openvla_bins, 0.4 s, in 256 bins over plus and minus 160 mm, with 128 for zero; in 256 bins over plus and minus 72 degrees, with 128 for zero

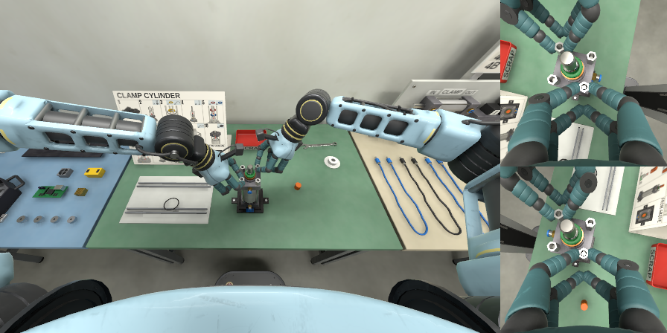R 43 0 526, -44 60 67, -21 -79 57, 7, tips 19 -12 130, 19 12 131, -19 5 128, -19 -6 128. L -43 44 496, 45 44 78, 21 80 -57, 7, tips 19 12 130, 19 -11 130, -19 -5 128, -19 5 128. Base. Head 0 54. Camera 622, 0 -58 -81

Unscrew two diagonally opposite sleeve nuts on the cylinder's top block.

122 120 134 128 85 68 0 128 128 128 128 128 127 128 127 127 128 128 127 134 136 123 127 85 69 0 128 128 128 128 128 128 128 128 128 128 128 128 128 128 128 128 128
